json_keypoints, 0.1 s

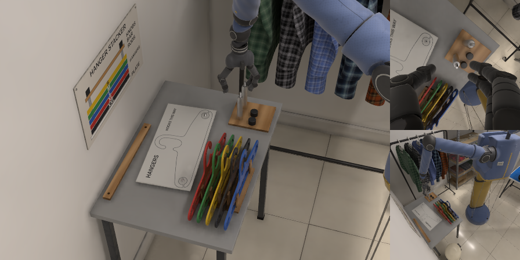R -52 -960 968, -1 0 -100, -88 48 1, 75, tips 0 -55 177, 15 42 178, -15 42 178. Base. Camera 1211 302 2504, -45 -55 -71, -75 66 -3
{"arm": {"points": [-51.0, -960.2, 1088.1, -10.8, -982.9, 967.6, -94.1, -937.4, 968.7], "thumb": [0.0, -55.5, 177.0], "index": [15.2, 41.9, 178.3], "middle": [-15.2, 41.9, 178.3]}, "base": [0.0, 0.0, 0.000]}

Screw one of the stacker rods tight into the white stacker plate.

{"arm": {"points": [-50.8, -961.6, 1081.0, -17.6, -979.7, 960.6, -86.1, -942.4, 961.4], "thumb": [0.0, -45.5, 177.0], "index": [15.2, 34.1, 178.3], "middle": [-15.2, 34.1, 178.3]}, "base": [0.0, 0.2, 0.000]}
